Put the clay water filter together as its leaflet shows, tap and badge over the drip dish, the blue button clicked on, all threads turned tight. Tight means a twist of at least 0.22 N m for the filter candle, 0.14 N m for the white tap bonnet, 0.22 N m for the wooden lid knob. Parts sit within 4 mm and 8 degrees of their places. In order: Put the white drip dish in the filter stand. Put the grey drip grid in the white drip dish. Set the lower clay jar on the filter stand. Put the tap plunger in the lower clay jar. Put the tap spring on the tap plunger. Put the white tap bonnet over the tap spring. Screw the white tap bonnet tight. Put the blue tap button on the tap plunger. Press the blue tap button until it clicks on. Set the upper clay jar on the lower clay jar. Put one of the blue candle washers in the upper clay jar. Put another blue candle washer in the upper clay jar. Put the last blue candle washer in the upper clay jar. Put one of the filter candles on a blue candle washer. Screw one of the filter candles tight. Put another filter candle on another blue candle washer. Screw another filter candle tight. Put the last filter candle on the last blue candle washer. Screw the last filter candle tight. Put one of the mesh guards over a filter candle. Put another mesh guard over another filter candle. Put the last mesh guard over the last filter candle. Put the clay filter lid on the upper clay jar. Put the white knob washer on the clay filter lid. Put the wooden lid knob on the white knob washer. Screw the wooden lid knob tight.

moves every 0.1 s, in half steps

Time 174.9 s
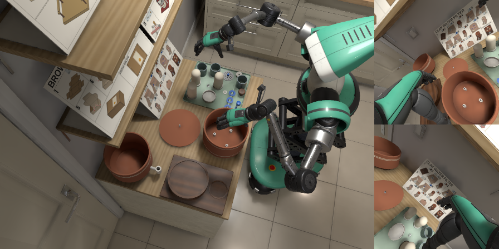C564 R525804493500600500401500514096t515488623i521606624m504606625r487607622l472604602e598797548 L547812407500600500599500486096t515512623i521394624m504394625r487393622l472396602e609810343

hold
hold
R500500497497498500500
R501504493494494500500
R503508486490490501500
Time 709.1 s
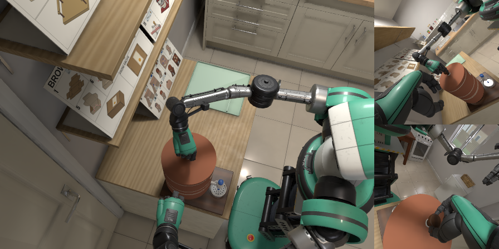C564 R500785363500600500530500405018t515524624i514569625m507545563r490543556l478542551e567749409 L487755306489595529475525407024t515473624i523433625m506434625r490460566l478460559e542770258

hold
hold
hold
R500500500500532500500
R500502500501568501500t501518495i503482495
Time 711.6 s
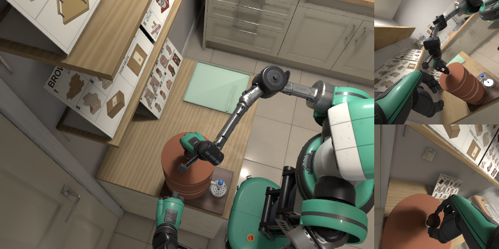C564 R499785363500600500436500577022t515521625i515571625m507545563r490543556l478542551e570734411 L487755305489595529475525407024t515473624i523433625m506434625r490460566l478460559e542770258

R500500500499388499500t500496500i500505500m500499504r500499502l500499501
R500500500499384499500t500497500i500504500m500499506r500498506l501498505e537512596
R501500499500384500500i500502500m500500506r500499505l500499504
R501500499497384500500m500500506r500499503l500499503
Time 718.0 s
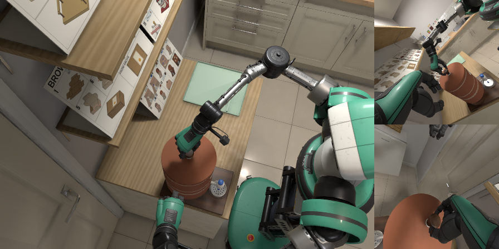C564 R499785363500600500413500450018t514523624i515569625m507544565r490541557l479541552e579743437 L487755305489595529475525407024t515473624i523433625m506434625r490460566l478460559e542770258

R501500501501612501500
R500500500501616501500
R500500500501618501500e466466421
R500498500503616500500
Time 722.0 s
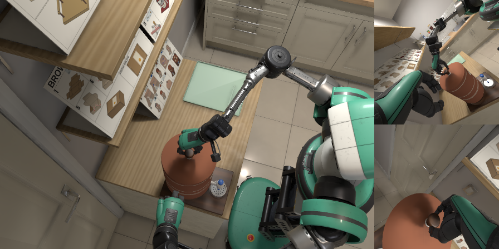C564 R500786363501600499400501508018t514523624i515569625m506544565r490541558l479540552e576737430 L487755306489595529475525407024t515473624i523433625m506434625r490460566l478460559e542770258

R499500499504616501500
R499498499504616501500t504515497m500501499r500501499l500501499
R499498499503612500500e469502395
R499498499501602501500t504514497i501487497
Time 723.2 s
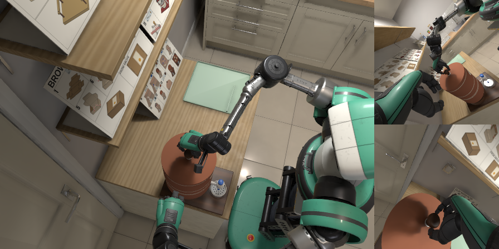C564 R499786363500600500410500543025t514518624i515574626m506543565r490540558l478540552e573735422 L487755306489595529475525407024t515473624i523433625m506434625r490460566l478460559e542770258

R500498500499384499500t501499500i500502500m500499507r500500505
R500500500497386500500m500500506l501499505e531534568
R500500500497388500500m500500504r499500502
R499500501497392500500r499500502
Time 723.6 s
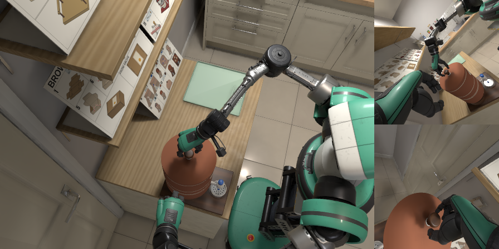C564 R500786363501600501406501465027t515518624i515576626m506543573r490541563l479539558e579740436 L487755306489595529475525407024t515473624i523433625m506434625r490460566l478460559e542770258

R500500500497394500500m500500501r500500502l500500502
R499500499497394500500r500500502
R499500499499392499500
R499500499499390499500
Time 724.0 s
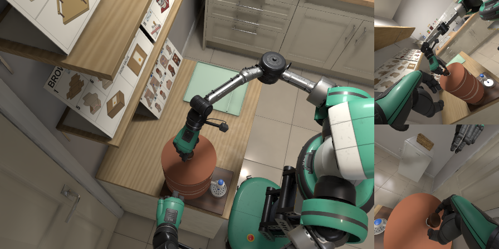C564 R499786363500600500455501411027t515517624i515576626m506543574r490541565l479539560e576750433 L487755306489595529475525407024t515473624i523433625m506434625r490460566l478460559e542770258

R501500499500390500500t500505500i500495500
R501500499499398501500
R501498499500416500500t500505500i500494500
R501498499500452500500t500504500i500499500
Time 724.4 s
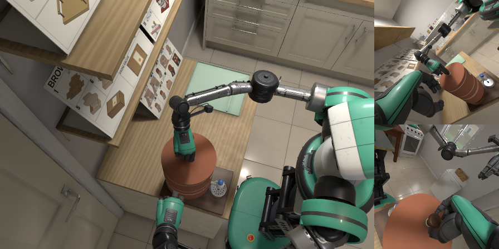C564 R499786363500600499517499401021t515521624i515572626m506543574r490541565l479539560e567751412 L487755306489595529475525407024t515473624i523433625m506434625r490460566l478460559e542770258

Rt500501500i500497500
R500498503501498501500t500508498i501492498m500501499r500500499l500500499
Rt500514497i501486497m500500497r500500497l501500497
Rt501516496i502485496m500500497
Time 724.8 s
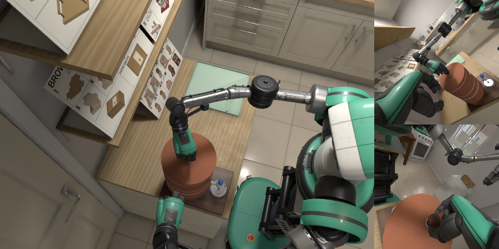C564 R500786363500600499531499405018t515523624i515570625m506544572r490541564l479539559e567750408 L487755306489595529475525407024t515473624i523433625m506434625r490460566l478460559e542770258

R500500500503510500500t501516497i502484496m500500497r500500497l501501497
R499500501503540500500i502484496m500500497r500500497l501500497e517504565
R499502501500572500500m500500497l501500498
R501502504499598501500t501516496m500500497r500500497l500500498
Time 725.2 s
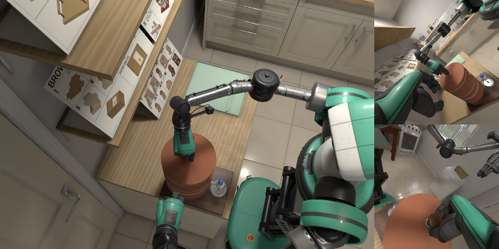C564 R499786363500600501506501400018t515523625i516569625m506543568r490541560l479539555e569751419 L487755305489595529475525407024t515473624i523433625m506434625r490460566l478460559e542770258

R501502504499610501500e547494606
R500502503499612501500m500500497r500501497l500500498
R499502501500608500500
R500502500500606500500m500500497l500501498e524446527
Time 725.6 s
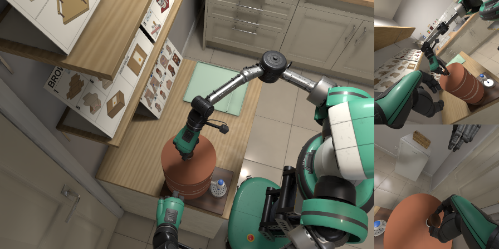C564 R499785363500600500443500418017t514524624i515569625m506543565r490541558l479539553e578747435 L487755306489595529475525407024t515473624i523433625m506434625r490460566l478460559e542770258

R501502501501606501500
R500502503501608501500t503515497m500501499r500501499
R500500503501612501500
R500500503501614501500m500501499l500501499
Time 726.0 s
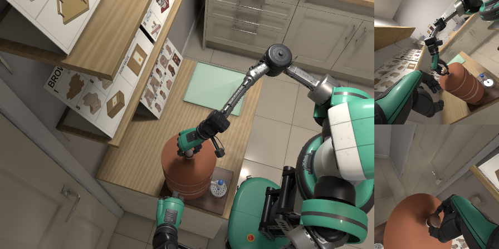C564 R499786363501600499401501488018t515524624i515569625m506544563r490542557l478540552e578737433 L487755305489595529475525407024t515473624i523433625m506434625r490460566l478460559e542770258

R501500501501616501500e466468421
R500500500503616500500
R500500500503616500500
R501498501503610500500
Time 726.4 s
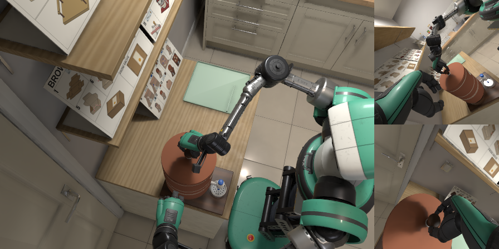C564 R499786363500600499423501564018t515524625i515569625m506545562r490542556l478541551e571733416 L487755305489595529475525407024t515473624i523433625m506434625r490460566l478460559e542770258

R503498500501600501500t502514497i502486497r499501499
R503498500501570501500t501506499i501494499
R503498500500534500500t500499500i499500500r500499500
R503500500500484500500i500501500r501499501
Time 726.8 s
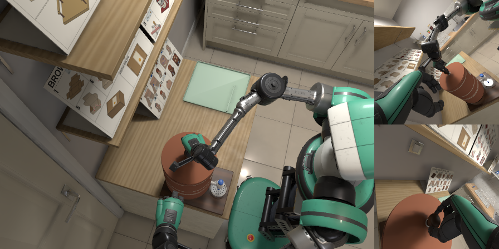C564 R499786363500600500464500593019t515523625i515570626m506545562r490543556l478541551e567736402 L487755305489595529475525407024t515473624i523433625m506434625r490460566l478460559e542770258

R501500499500440500500t500498500i500501500
R501500501500408500500t500498500i500501500
R501500501499392499500t500496500i500503500
R501500501499386499500t500496500i500504500m500499505r500499502l500499503
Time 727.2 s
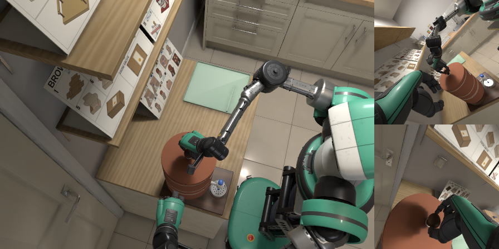C564 R499786363500600500420500560023t515521625i515573626m506545562r491542557l478541551e571735417 L487755305489595529475525407024t515473624i523433625m506434625r490460566l478460559e542770258

R500500500499384499500m500499506r499499506e537516593
R500500500500384500500m500500506l501498506
R501500499499384499500m500500506l500500504
R500500500497388500500m500500506r500500502l500500502
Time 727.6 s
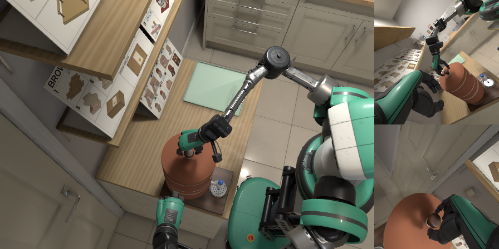C564 R500786363501600501400501493027t515518625i515576626m506544569r490541562l478539556e578740434 L487755306489595529475525407024t515473624i523433625m506434625r490460566l478460559e542770258

R497500500497392500500r500500502l500500502
R497500500497394500500r500500502e499540504
R499500499499394499500r500500502
R499500499499394499500r500500502l501500501
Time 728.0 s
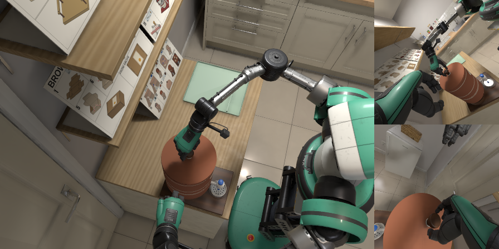C564 R499786363500600501439501421027t515518625i515576626m506544574r490541565l478539558e577748435 L487755306489595529475525407024t515473624i523433625m506434625r490460566l478460559e542770258

R501500499499390499500l501500501
R501500499497390500500t500505500i500494500
R501498499497396500500t500506500
R501498499500416500500i500493500
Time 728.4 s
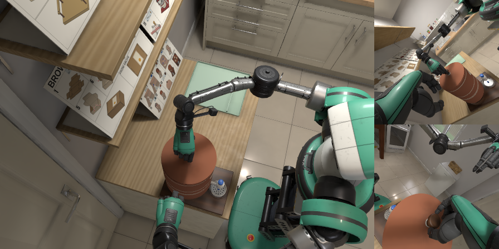C564 R499786363500600499510499400022t516521625i515572626m506544574r490541566l479539559e569752418 L487755306489595529475525407024t515473624i523433625m506434625r490460566l478460559e542770258

R501498499501454501500t500501499i500497499
R500500500503496500500t500507498i501493498m500500499r500500499
R499500501503542500500t500513497i501488497m500500497r500500497l500500497e516502561
R500500503501576501500t500511498i501491498
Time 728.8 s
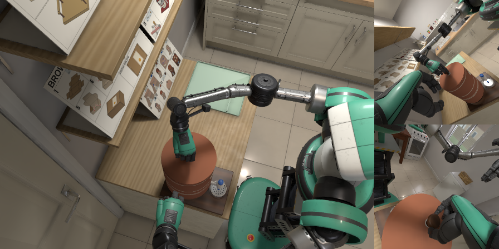C564 R499786363500600500518500402020t516521624i516568625m506544573r490541565l479539558e568751414 L487755305489595529475525407024t515473624i523433625m506434625r490460566l478460559e542770258

R501500504501598501500i500492498m500500497r500500497
R501500501500608500500t501511498i501490498m500500497r500500497l501501498
R501500501499610501500t502512498i501488497m500500497l501501498
R501500501500608503500t503514497i502486496m500500497r500500497l501501498e538456555
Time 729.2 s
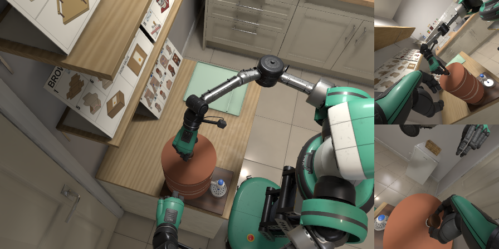C564 R499786363501600500458501409019t514522624i515569625m507544569r490541562l479540555e576750433 L487755306489595529475525407024t515473624i523433625m506434625r490460566l478460559e542770258

R501500501501606501500i502485496m500500497l500500498
R501500501501606501500t503514497m500500497r500501497l500500498
R501500501501610501500m500500497l500500498
R501500501501614501500
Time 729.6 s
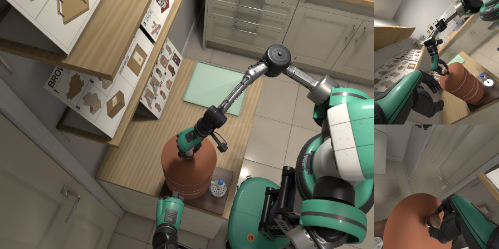C564 R499786363501600500404501471018t515523624i515569625m507544565r490541558l479540553e579740435 L487755306489595529475525407024t515473624i523433625m506434625r490460566l478460559e541771258

R500498500501616501500m500501498r500501498l500501499
R500498500501616501500e465466419
R500498500503616503500
R500498500504616501500
